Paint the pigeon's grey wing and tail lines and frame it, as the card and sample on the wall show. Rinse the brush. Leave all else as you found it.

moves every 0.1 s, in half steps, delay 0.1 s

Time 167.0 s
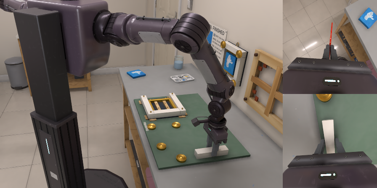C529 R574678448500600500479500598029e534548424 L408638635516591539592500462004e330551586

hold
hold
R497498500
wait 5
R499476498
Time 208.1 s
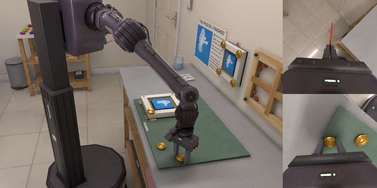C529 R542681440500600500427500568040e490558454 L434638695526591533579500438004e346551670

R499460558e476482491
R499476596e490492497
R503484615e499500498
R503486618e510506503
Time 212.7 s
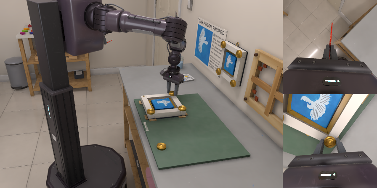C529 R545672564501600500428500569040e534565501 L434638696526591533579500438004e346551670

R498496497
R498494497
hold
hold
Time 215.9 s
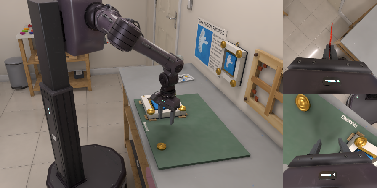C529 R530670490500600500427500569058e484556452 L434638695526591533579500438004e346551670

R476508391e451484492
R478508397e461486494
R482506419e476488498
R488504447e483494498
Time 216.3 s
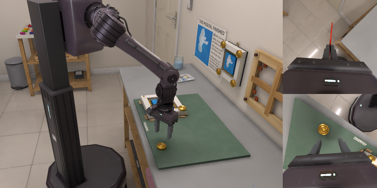C529 R524672463500600500428500569058e471552449 L434638695526591533579500438004e346551670

R492500473
R497500492
hold
hold
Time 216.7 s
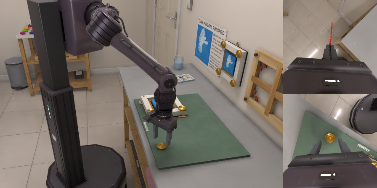C529 R523673458500600500427500569058e470551449 L434638696526591533579500438004e346550670

R499516498
R499534498
R500536500
R500530500
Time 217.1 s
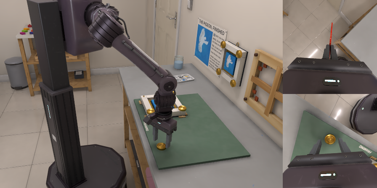C529 R523677458500600500428500569058e473553449 L434638696526591533579500438004e346550670

R498518501
R497504500
hold
R497498500500498500460
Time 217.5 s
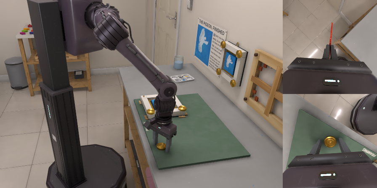C529 R523681458500600500428500569058e475555450 L434638695526591533579500438004e346550670

R499498498500498500460
R500498500500500500460
hold
hold
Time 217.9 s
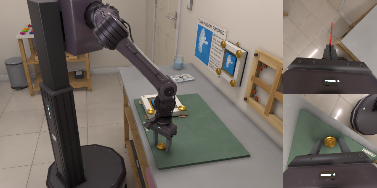C529 R523681458500600500427500568052e476554450 L434638695526591533579500438004e346550670

R497500500499500498460
R497500500499500498490
R497500500500500500490
R497500500501500502490
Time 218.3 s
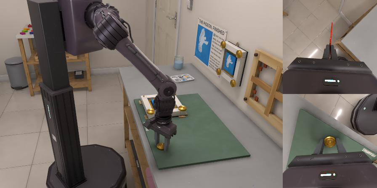C529 R523681458500600499427501568040e475554450 L434638696526591533579500438004e346550670

hold
hold
hold
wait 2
R496474505e478494497
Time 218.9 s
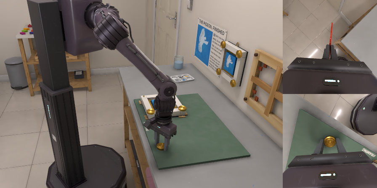C529 R523681458500600500427500568040e476554450 L434638696526591533579500438004e346550670

R494450519
R486454558
R480470597e492494499
R478478614e502506499
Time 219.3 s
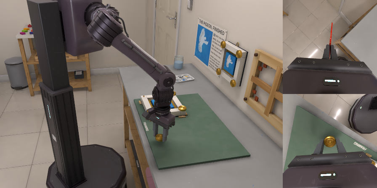C529 R521673468500600500427500568040e471552449 L434638695526591533579500438004e346551670

R478478614e516508501
R476478615e536510505
R476480615e552516509
R476486615e565524514
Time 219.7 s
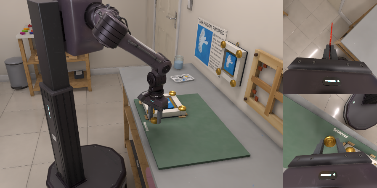C529 R516668497500600499427500568040e478554450 L434638696526591533579500438004e346551670

R477492617e586528525
R476498615e611524542
R476500615e624524559
R476502615
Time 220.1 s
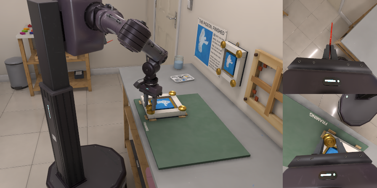C529 R511667519500600499427500568040e494559455 L434638696526591533579500438004e346551670

R478502614
R475502614
R475502606
R481502584
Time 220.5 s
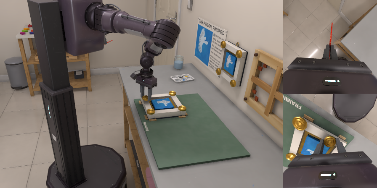C529 R506668548500600499427500568040e527564485 L434638696526591533579500438004e345551669

R486500558
R492500529502500499500
hold
hold
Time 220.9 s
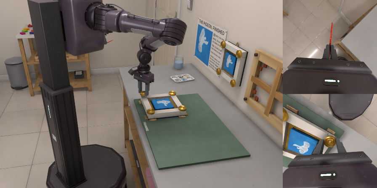C529 R504668556500600500427500568040e532565496 L434638696526591533579500438004e345552669

hold
hold
hold
R500498497
R502498496
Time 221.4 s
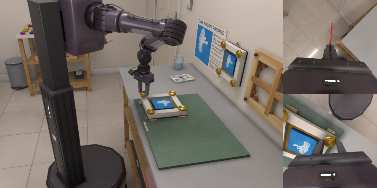C529 R504668556500600500427500568040e532566495 L434638696526591533579500438004e345551669

hold
hold
hold
R500506500
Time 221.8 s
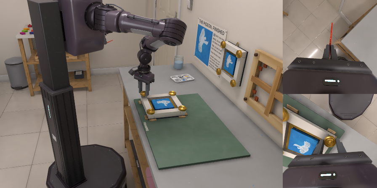C529 R505668556500600500427500568040e531565495 L434638696526591533579500438004e345551669

R500510500
R500510497
R500508497
R499508498
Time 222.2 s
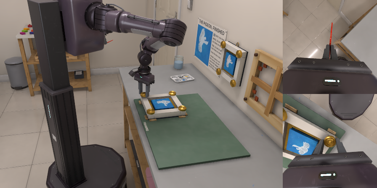C529 R505670556500600500427500568040e532566496 L434638696526591533579500438004e345551669

R497506500
hold
hold
R500500497
hold
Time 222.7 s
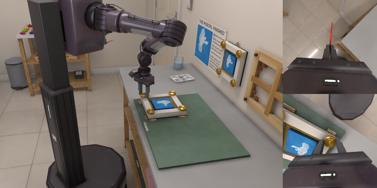C529 R505671556500600500427500568040e532567496 L434638696526591533579500438004e345551669

hold
R500506497
R500512497
R500512497
R500512497
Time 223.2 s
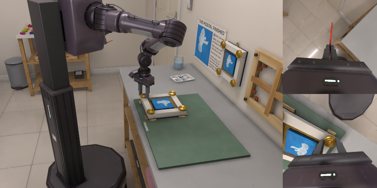C529 R504672556500600500427500568040e532567496 L434638696526591533579500438004e345551669

R500514497
R502512496
R502504496
R502498496
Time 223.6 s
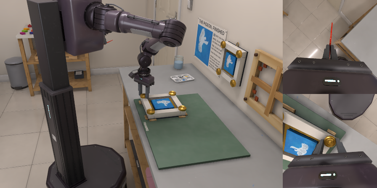C529 R504672556500600500427500568040e532567496 L434638696526591533579500438004e346551670

R500494497
R500492497
hold
hold
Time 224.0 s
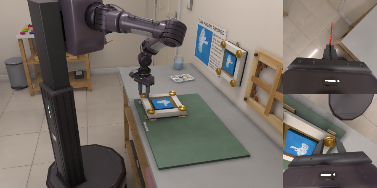C529 R505671556499600500427499568040e532567496 L434638696526591533579500438004e345551669

R500496497
Re504494509
hold
hold
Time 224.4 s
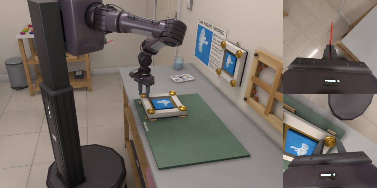C529 R505671556499600501427499568040e532566495 L434638696526591533579500438004e345552669

hold
R500500497499500498512
R500502497
hold
hold
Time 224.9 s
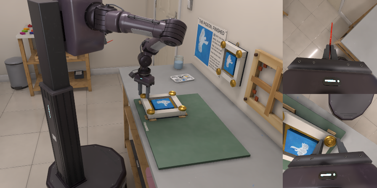C529 R505672556500600500427500568051e532566496 L434638696526591533579500438004e345552669

hold
hold
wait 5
R504470499
R517442500
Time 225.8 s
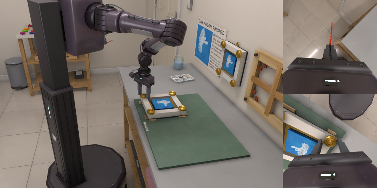C529 R505671556500600500427500568052e532566496 L434638696526591533579500438004e345552669

R552438503
R586446508
R602450509
R606452511
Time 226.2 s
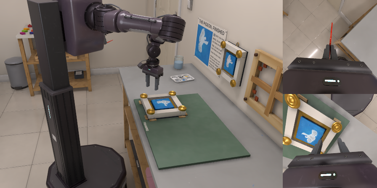C529 R519658557500600500427500568052e530561490 L434638696526591533579500438004e345552669

R604452512
R597452510e506478518
R579460508
R556472505
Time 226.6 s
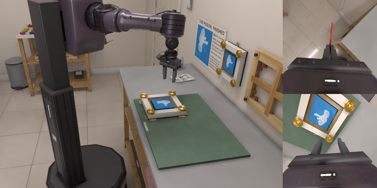C529 R541647560500600500427500568052e530557490 L434638696526591533579500438004e345552669

R528486501
R507494500
hold
hold
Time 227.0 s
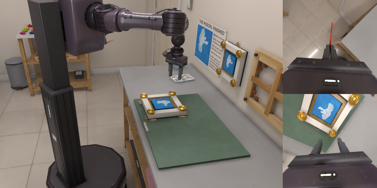C529 R547645561500600500427500568052e530556492 L434638696526591533579500438004e345552669

R499500498
B500500495
B500499487
B500498477
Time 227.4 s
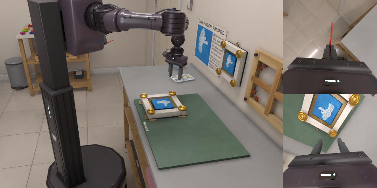C529 R547645559500600500428500569052e530556491 L436638695526591533578500438004e346552670

B500497468
B500496459
B500495452
B499495445
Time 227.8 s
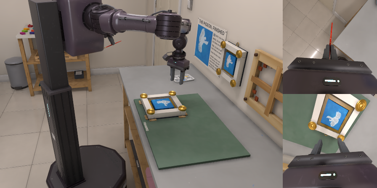C529 R548645543500600500436500577052e524556480 L452638691530591530571500430004e358552674

B499494439
B500494433
B500494428
B499493425
